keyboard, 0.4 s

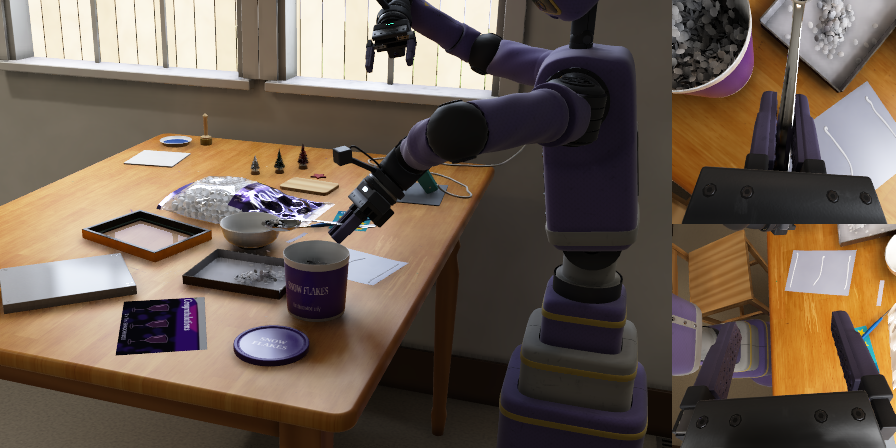R 104 255 1604, -11 57 -81, -93 22 28, 68. L 10 486 1297, -69 70 -19, -27 1 96, 10. Camera 580, 0 34 94, 100 -1 0

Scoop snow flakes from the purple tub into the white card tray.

R> w1 L> a19 f15 w40 q11 l12 x10
